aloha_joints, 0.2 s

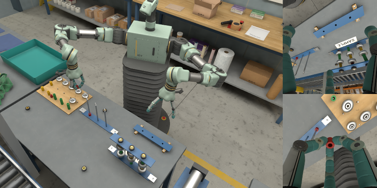R joints 112 62 -105 107 -116 112 10, 451 -358 211, 0 0 -100, -100 5 0, 12, tips 0 -14 146, 13 7 147, -12 7 146. L joints 92 43 -74 106 -125 116 92, 505 183 232, 13 -17 -98, 39 91 -11, 142, tips 0 82 147, 71 -41 147, -71 -41 147. Torso joints 351. Base. Camera 1323 220 1136, -70 -13 -70, -24 97 5
[1.602, 0.759, -1.284, 1.846, -2.179, 2.026, 1.598, 1.00, 0.000, 0.082, 0.147, 0.071, -0.041, 0.147, -0.071, -0.041, 0.147, 1.962, 1.086, -1.828, 1.863, -2.017, 1.958, 0.168, 0.08, 0.000, -0.014, 0.146, 0.013, 0.007, 0.147, -0.012, 0.007, 0.146, 0.351, 0.000, 0.000, 0.000]

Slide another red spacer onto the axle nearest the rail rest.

[1.601, 0.759, -1.284, 1.847, -2.178, 2.026, 1.598, 1.00, 0.000, 0.082, 0.147, 0.071, -0.041, 0.147, -0.071, -0.041, 0.147, 1.910, 0.919, -1.762, 1.805, -1.995, 1.953, 0.397, 0.00, 0.000, -0.006, 0.142, 0.001, 0.000, 0.141, -0.001, 0.001, 0.140, 0.351, 0.000, 0.000, 0.000]
